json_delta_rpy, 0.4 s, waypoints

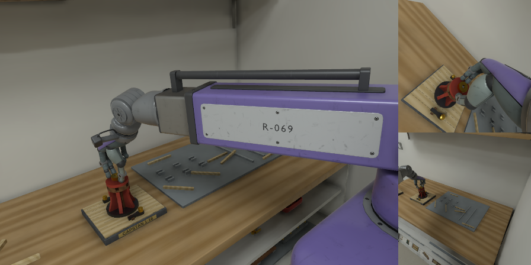R 649 238 128, -1 -1 -100, 98 17 -1, 35, tips 15 23 122, 24 72 123, 6 73 123, -8 31 78, -18 32 70. Base. Camera -27 439 498, 75 -54 -37, -60 -79 -7

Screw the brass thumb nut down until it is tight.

{"arm": {"position": {"x": 1.1, "y": -1.0, "z": 0.8}, "rotation": {"roll": 0.8, "pitch": -0.6, "yaw": 53.6}, "thumb": {"thumb_x": -0.1, "thumb_y": -0.3, "thumb_z": 0.0}, "index": {"index_x": 0.5, "index_y": 0.0, "index_z": 0.0}, "middle": {"middle_x": 0.0, "middle_y": 0.4, "middle_z": -0.1}, "ring": {"ring_x": 0.0, "ring_y": -0.2, "ring_z": -1.0}, "little": {"little_x": 0.2, "little_y": 0.3, "little_z": 0.3}}, "base": {"forward": 0.1, "left": -0.1, "turn_left": 0.0}}
